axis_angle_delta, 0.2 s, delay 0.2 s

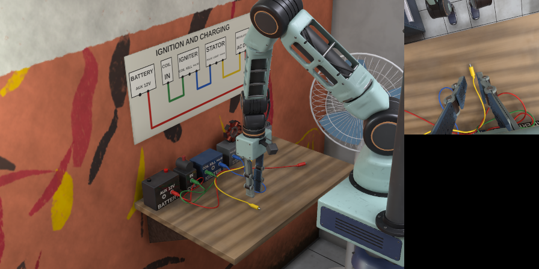R 419 3 73, 0 0 -100, -5 100 0, 26. Base. Camera -481 1093 986, 63 -62 -46, -72 -70 -5

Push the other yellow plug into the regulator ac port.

position: 0.2 0.1 -2.3; rotation: 0.15 0.24 0.96 0.1
base: 0.0 0.0 0.0
